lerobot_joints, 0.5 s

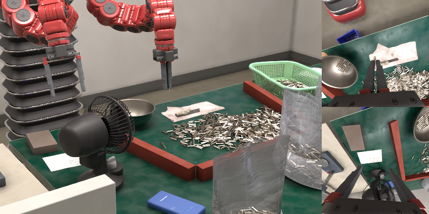R joints 21 14 -30 27 -59 -40 -13, 650 -222 190, 38 -3 -92, 32 94 10, 80. L joints -18 11 34 24 69 -40 13, 580 197 99, 10 1 -99, 21 98 3, 5. Torso joints 656. Camera 2052 -864 752, -76 53 -37, 57 82 1
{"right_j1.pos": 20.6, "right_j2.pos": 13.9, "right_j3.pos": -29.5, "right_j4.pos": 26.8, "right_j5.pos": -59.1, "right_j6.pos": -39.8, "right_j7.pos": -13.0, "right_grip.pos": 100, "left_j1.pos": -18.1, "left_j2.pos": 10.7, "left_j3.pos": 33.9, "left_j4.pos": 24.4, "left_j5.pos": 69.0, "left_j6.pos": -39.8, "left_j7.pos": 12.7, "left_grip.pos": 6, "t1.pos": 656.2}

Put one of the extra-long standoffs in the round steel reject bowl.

{"right_j1.pos": 20.6, "right_j2.pos": 13.9, "right_j3.pos": -29.5, "right_j4.pos": 26.8, "right_j5.pos": -59.1, "right_j6.pos": -39.8, "right_j7.pos": -13.0, "right_grip.pos": 100, "left_j1.pos": -39.1, "left_j2.pos": 11.9, "left_j3.pos": 32.0, "left_j4.pos": 21.8, "left_j5.pos": 59.7, "left_j6.pos": -39.7, "left_j7.pos": 21.3, "left_grip.pos": 0, "t1.pos": 656.2}
